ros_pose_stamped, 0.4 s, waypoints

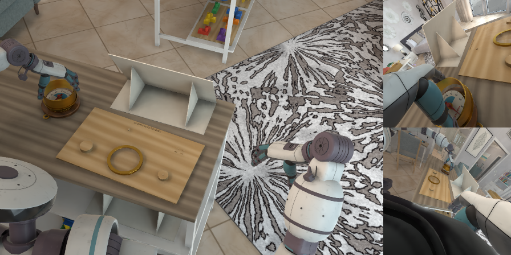R 418 -698 1084, 0 1 -100, 64 77 1, 119, tips 21 -14 152, 30 130 154, 6 130 154. L 840 118 953, 0 2 -100, -48 87 1, 119, tips 21 16 151, 30 -132 153, 6 -127 155. Base. Camera -320 -405 2143, 65 -2 -76, 4 -100 6
right_pose: {position: {x: 0.4180, y: -0.6980, z: 1.0835}, orientation: {x: -0.341, y: -0.940, z: -0.004, w: 0.001}}
right_gripper: {position: 0.1190}
right_thumb: {thumb_x: 0.0214, thumb_y: -0.0137, thumb_z: 0.1519}
right_index: {index_x: 0.0299, index_y: 0.1297, index_z: 0.1536}
right_middle: {middle_x: 0.0058, middle_y: 0.1303, middle_z: 0.1545}
left_pose: {position: {x: 0.8403, y: 0.1178, z: 0.9535}, orientation: {x: -0.250, y: 0.968, z: 0.009, w: 0.005}}
left_gripper: {position: 0.1190}
left_thumb: {thumb_x: 0.0211, thumb_y: 0.0162, thumb_z: 0.1509}
left_index: {index_x: 0.0304, index_y: -0.1319, index_z: 0.1526}
left_middle: {middle_x: 0.0060, middle_y: -0.1273, middle_z: 0.1548}
base: {forward: 0.0000, left: 0.0000, turn_left: 0.000}

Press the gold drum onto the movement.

right_pose: {position: {x: 0.4175, y: -0.6977, z: 1.0830}, orientation: {x: -0.341, y: -0.940, z: -0.005, w: 0.001}}
right_thumb: {thumb_x: 0.0212, thumb_y: -0.0135, thumb_z: 0.1519}
right_index: {index_x: 0.0300, index_y: 0.1295, index_z: 0.1536}
right_middle: {middle_x: 0.0057, middle_y: 0.1302, middle_z: 0.1545}
left_pose: {position: {x: 0.8519, y: 0.1266, z: 0.9413}, orientation: {x: -0.255, y: 0.967, z: 0.010, w: 0.009}}
left_gripper: {position: 0.1111}
left_thumb: {thumb_x: 0.0220, thumb_y: -0.0192, thumb_z: 0.1572}
left_index: {index_x: 0.0292, index_y: -0.1108, index_z: 0.1578}
left_middle: {middle_x: 0.0065, middle_y: -0.1153, middle_z: 0.1558}
base: {forward: -0.0001, left: 0.0005, turn_left: 0.000}
